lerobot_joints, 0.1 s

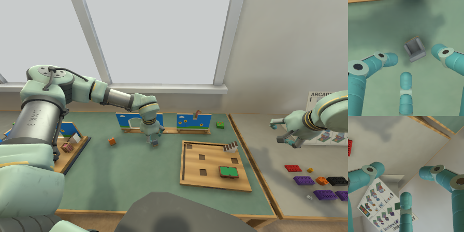R joints 104 54 -99 115 90 -88 76, 580 -280 229, 59 -4 -80, 78 28 56, 49, tips 0 -41 146, 25 15 147, -24 14 147. L joints 107 44 -126 110 -121 78 -3, 501 282 77, 15 14 -98, 68 -74 0, 43, tips 0 47 147, 18 -11 147, -18 -10 147. Torso joints 303. Base. Camera 108 26 590, 74 24 -63, 31 -95 0
{"right_j1.pos": 104.5, "right_j2.pos": 54.2, "right_j3.pos": -99.2, "right_j4.pos": 115.2, "right_j5.pos": 90.3, "right_j6.pos": -88.1, "right_j7.pos": 75.8, "right_grip.pos": 35, "right_thumb_x.pos": 0.0, "right_thumb_y.pos": -41.0, "right_thumb_z.pos": 146.4, "right_index_x.pos": 24.8, "right_index_y.pos": 14.5, "right_index_z.pos": 146.8, "right_middle_x.pos": -24.4, "right_middle_y.pos": 14.1, "right_middle_z.pos": 146.5, "left_j1.pos": 107.3, "left_j2.pos": 43.9, "left_j3.pos": -126.5, "left_j4.pos": 109.9, "left_j5.pos": -121.0, "left_j6.pos": 78.4, "left_j7.pos": -3.1, "left_grip.pos": 30, "left_thumb_x.pos": 0.0, "left_thumb_y.pos": 46.7, "left_thumb_z.pos": 147.0, "left_index_x.pos": 17.9, "left_index_y.pos": -10.8, "left_index_z.pos": 147.0, "left_middle_x.pos": -17.8, "left_middle_y.pos": -10.1, "left_middle_z.pos": 146.9, "t1.pos": 303.3, "forward.pos": 0.0, "left.pos": 0.0, "turn_left.pos": 0.0}

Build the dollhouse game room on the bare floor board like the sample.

{"right_j1.pos": 104.5, "right_j2.pos": 54.2, "right_j3.pos": -99.2, "right_j4.pos": 115.2, "right_j5.pos": 90.3, "right_j6.pos": -88.1, "right_j7.pos": 75.7, "right_grip.pos": 34, "right_thumb_x.pos": 0.0, "right_thumb_y.pos": -40.9, "right_thumb_z.pos": 146.4, "right_index_x.pos": 24.4, "right_index_y.pos": 14.4, "right_index_z.pos": 146.9, "right_middle_x.pos": -24.5, "right_middle_y.pos": 14.1, "right_middle_z.pos": 146.5, "left_j1.pos": 105.6, "left_j2.pos": 43.7, "left_j3.pos": -126.6, "left_j4.pos": 109.0, "left_j5.pos": -121.8, "left_j6.pos": 77.2, "left_j7.pos": -2.5, "left_grip.pos": 30, "left_thumb_x.pos": 0.0, "left_thumb_y.pos": 46.4, "left_thumb_z.pos": 146.9, "left_index_x.pos": 17.8, "left_index_y.pos": -10.8, "left_index_z.pos": 147.1, "left_middle_x.pos": -17.7, "left_middle_y.pos": -10.0, "left_middle_z.pos": 147.0, "t1.pos": 303.3, "forward.pos": 0.1, "left.pos": 0.1, "turn_left.pos": 0.0}
